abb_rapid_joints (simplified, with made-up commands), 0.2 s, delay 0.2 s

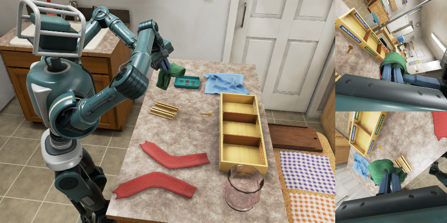R joints 140 32 -106 99 -67 86 136, 456 -120 269, 38 0 -93, -89 -29 -36, 7. L joints 121 27 -112 108 18 -14 -28, 508 -97 244, 51 -83 -20, -43 -46 78, 4. Torso joints 473. Base. Camera 37 -1117 900, 31 72 -62, 92 -38 1
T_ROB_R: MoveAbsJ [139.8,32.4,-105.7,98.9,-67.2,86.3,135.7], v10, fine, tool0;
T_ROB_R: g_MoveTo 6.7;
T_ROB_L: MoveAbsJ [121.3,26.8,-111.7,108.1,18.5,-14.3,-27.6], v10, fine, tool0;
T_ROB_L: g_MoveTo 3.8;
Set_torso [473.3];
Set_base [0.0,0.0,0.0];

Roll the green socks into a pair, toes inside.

T_ROB_R: MoveAbsJ [139.7,32.2,-105.8,98.5,-66.9,86.8,135.4], v10, fine, tool0;
T_ROB_R: g_MoveTo 29.7;
T_ROB_L: MoveAbsJ [121.3,27.0,-111.7,107.9,18.4,-14.2,-27.7], v10, fine, tool0;
T_ROB_L: g_MoveTo 0.0;
Set_base [0.1,0.2,0.0];
